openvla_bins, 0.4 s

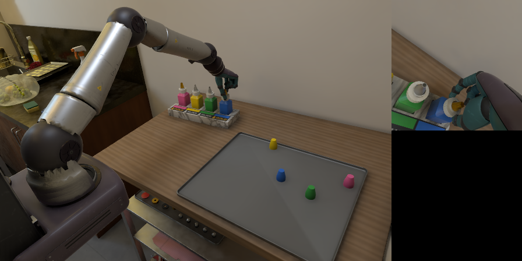R 126 -153 1167, 12 86 50, 66 -45 60, 12, tips 2 27 125, 27 64 126, 7 45 69, -10 42 62, -21 41 55. Base. Camera 627, -11 -84 -53

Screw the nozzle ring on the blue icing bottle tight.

128 128 128 128 128 128 6 132 128 127 124 129 128 128 128 128 128 128 128 128 128 128 128 128 128
